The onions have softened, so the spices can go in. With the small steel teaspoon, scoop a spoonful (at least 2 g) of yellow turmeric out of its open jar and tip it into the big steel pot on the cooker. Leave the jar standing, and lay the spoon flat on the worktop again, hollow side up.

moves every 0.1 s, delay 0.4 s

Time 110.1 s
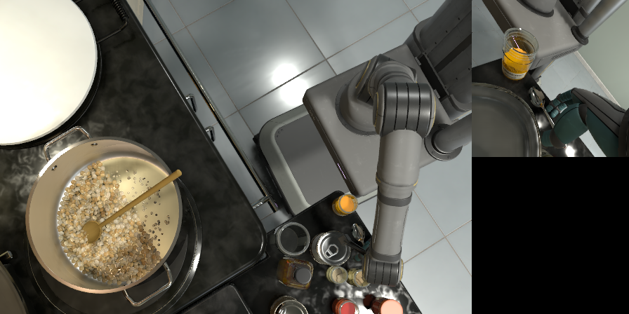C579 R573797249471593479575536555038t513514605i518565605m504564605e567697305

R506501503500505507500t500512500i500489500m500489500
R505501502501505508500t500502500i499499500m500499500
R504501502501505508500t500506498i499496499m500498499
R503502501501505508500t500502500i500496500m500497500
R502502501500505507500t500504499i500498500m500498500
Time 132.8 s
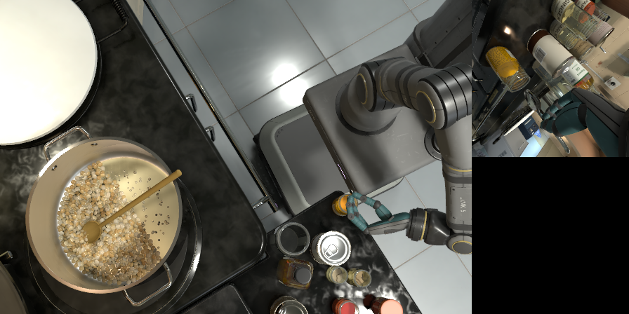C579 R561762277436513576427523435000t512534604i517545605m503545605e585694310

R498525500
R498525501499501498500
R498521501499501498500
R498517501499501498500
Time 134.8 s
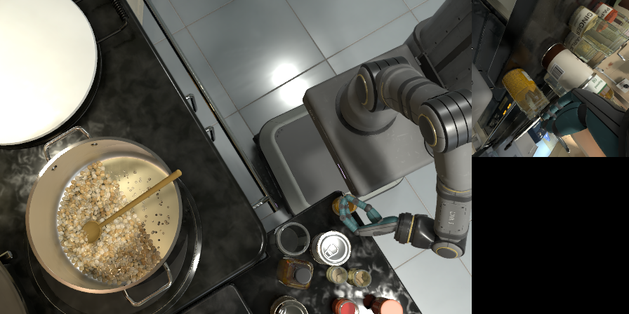C579 R561777277441517579425525439000t512534604i517545605m503545605e587699301

Rt501510496m500497499
hold
hold
hold
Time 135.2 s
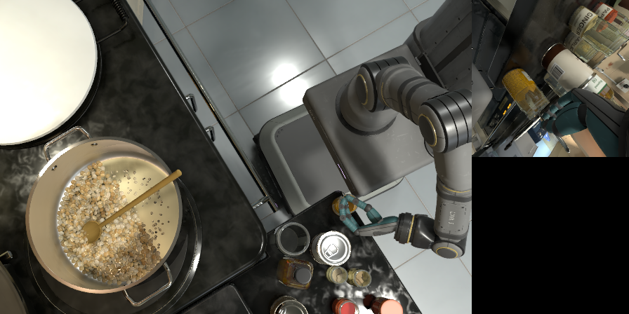C579 R561777277441517579425525439000t512534604i517545605m503545605e587699301

hold
hold
hold
Rt500505498i500497499m500498499
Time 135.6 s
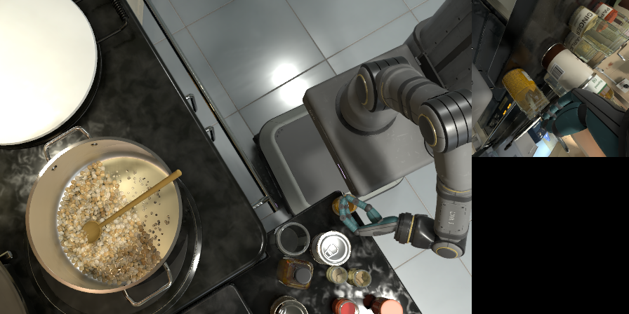C579 R561777277441517579425525439000t512534604i517545605m503546605e587699301

Rt500501500i500499500m500499500
Rt500499500i500501500m500501500
Rt500499500i500502500m500502500
Rt500498500i500502500m500503500
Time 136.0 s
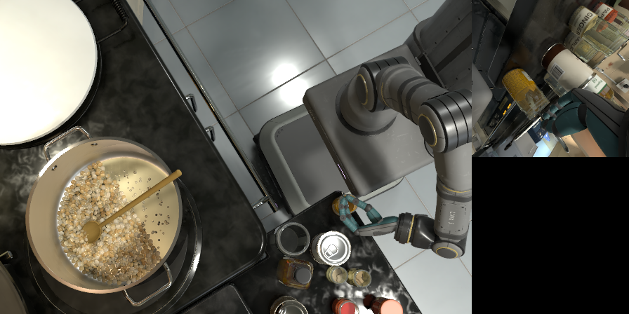C579 R561777277441517579425525439000t512534604i517545605m503546605e587699301

Rt500498500i500503500m500503500
Rt500492500i500508500m500508500
hold
hold
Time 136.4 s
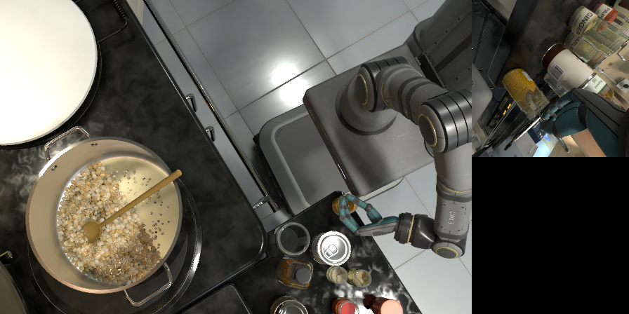C579 R561777277441517579425525439002t512532604i517547605m503547605e587699301

hold
hold
hold
hold
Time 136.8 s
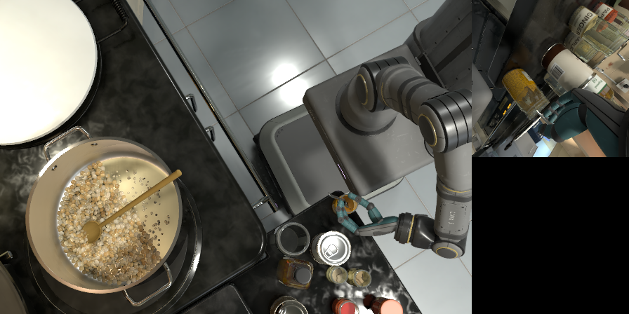C579 R561777277441517579425525439016t512526604i517554605m503554605e587699301

R499499500t500499500
R499498500m501500500
R499497500
R498496501499501500500
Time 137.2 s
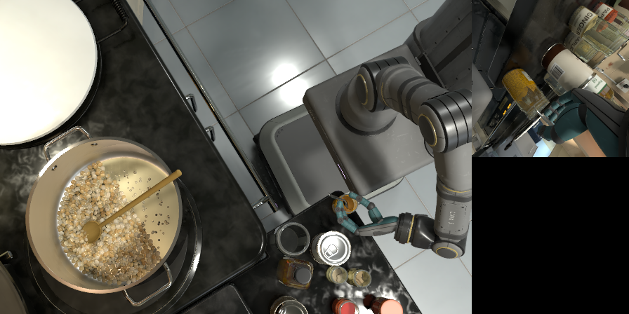C579 R561777277441517579425525439018t512524604i517555605m503555605e587699301

R498494501497502499500
R497491501495503497500
R495487501492505495500
R493484501489506493500
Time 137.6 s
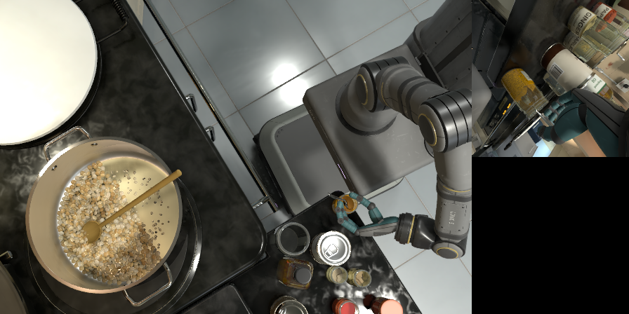C579 R561776276441517579425525439019t512524604i517555605m504555605e587699302

R490483502486508492500
R488484502485508492500
R486486502486508492500
R486489502488507494500
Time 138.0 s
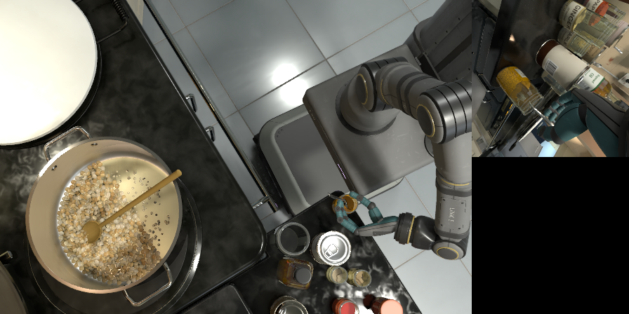C579 R560773277445524580423524440019t512523604i517555605m504555605e586697305

R489492502491505495500
R492495502494503497500
R495498501497502498500
hold
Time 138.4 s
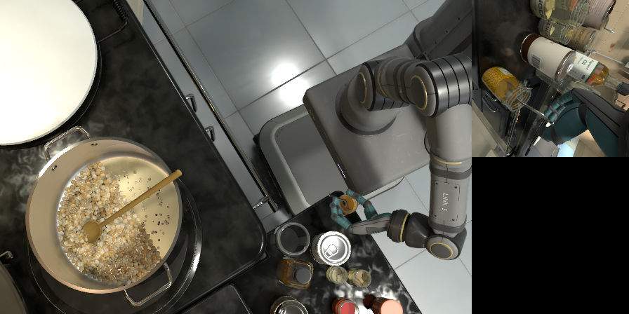C579 R557769277456542579420521444019t512523604i517555605m504555605e582692314

hold
hold
hold
hold
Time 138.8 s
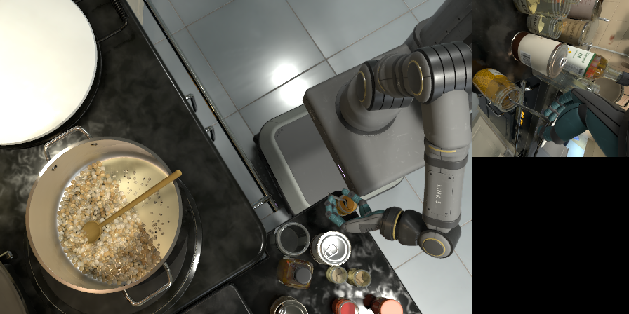C579 R555768277461549578419520446019t512523604i517555605m504555605e581691319

hold
hold
hold
hold
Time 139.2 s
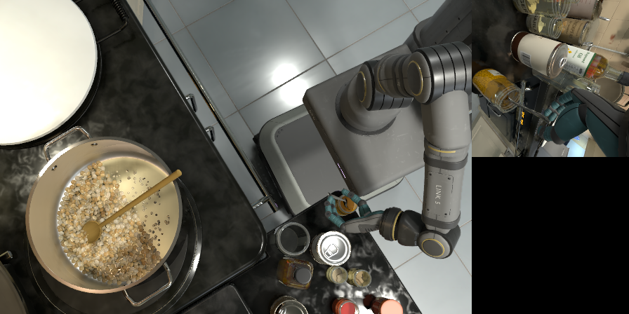C579 R554768277461549578418520446019t512523604i517555605m504555605e581691319

hold
hold
hold
hold
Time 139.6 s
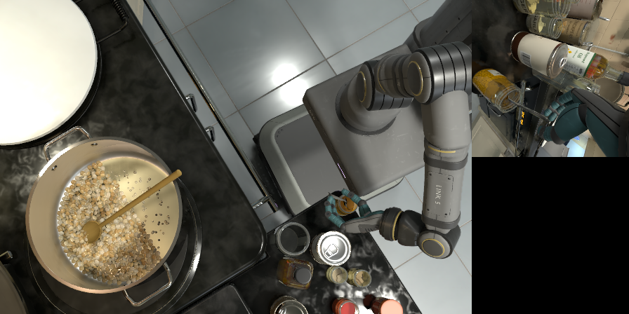C579 R554768277461549578418520446019t512523604i517555605m504555605e581691319

hold
hold
hold
hold
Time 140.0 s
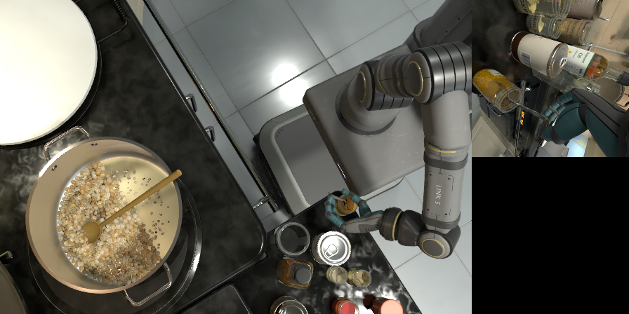C579 R554768277461549578418520446019t512523604i517555605m504555605e581691319

hold
hold
hold
hold
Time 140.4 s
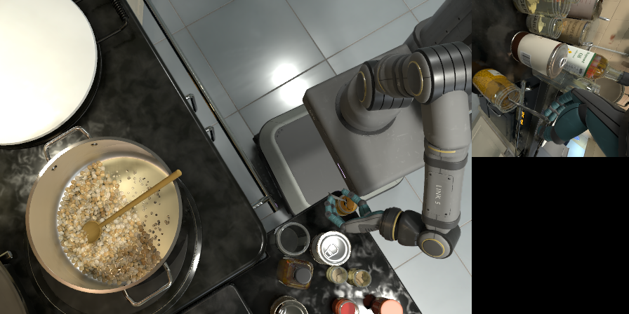C579 R554768277461549578418520446019t512523604i517555605m504555605e581691319

hold
R498500500501501499500t500501500i500499500m500498500
R497501499503503498500t501503500i500498500m500499500
R494502497506505497500t501507498i500496499m500498499
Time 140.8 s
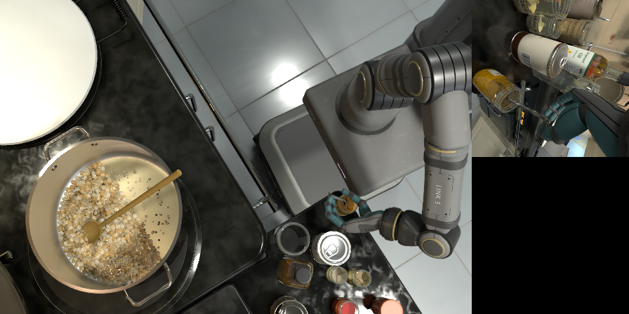C579 R554768277461549578418520446019t512523604i517555605m504555605e581691319

R492504496509507497500t500501500i500499500m500499500
R491505496511509496500t500503499i500498499m500498499
R492505497511509495500t500498501i500500501m500499500
R493505501511509495500t500501500i500499500
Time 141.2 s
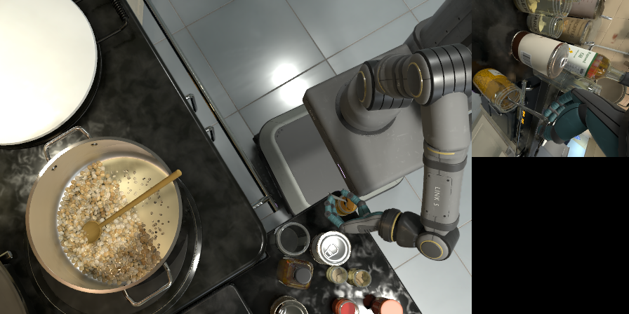C579 R554768277463548579418522448016t513525604i517554605m504554605e580691318

R494504504510508496500t500504499i500497499m500499500
R496503505508507497500t500499501i500501500m500500501
R497502505506505498500t500498501
hold
